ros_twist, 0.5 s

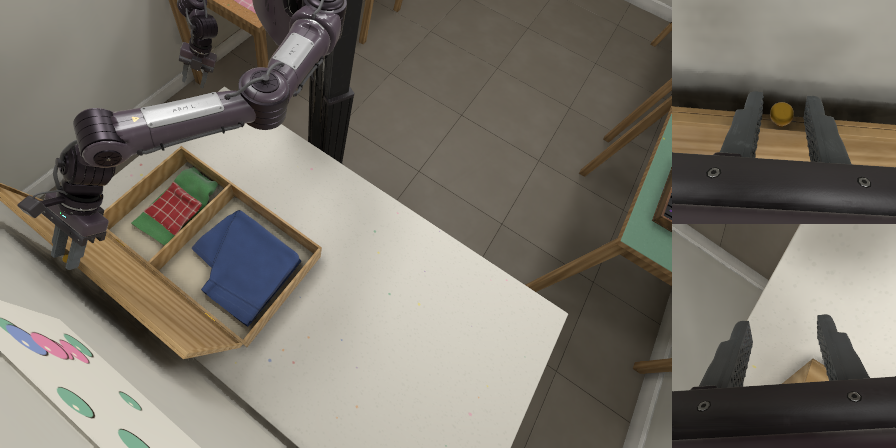R 357 -174 176, 41 0 -91, -80 48 -35, 50. L 769 477 472, 62 31 -72, 44 -90 -1, 32. Base. Camera 477 921 1208, -27 -33 -90, -88 48 9

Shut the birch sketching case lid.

right_twist: {linear: {x: 0.000, y: 0.000, z: 0.000}, angular: {x: 0.00, y: 0.00, z: 0.00}}
right_gripper: {position: 0.050}
left_twist: {linear: {x: -0.002, y: 0.000, z: -0.012}, angular: {x: 0.00, y: 0.00, z: 0.00}}
left_gripper: {position: 0.029}
cmd_vel: {linear: {x: 0.000, y: 0.000}, angular: {z: 0.000}}
